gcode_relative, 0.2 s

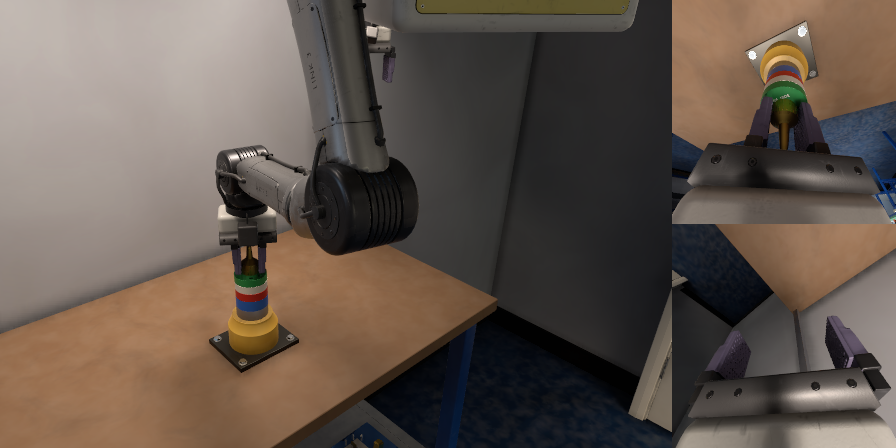R 460 18 438, 0 0 -100, 0 100 0, 94. L 170 299 176, 0 0 -100, -8 -100 0, 30. Base. Camera -655 354 647, 87 -22 -43, -24 -97 2

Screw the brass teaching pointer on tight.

T2 G91 G1 X0.9 Y-0.2 Z0.0 A0.0 B0.0 C-10.9 S18.3
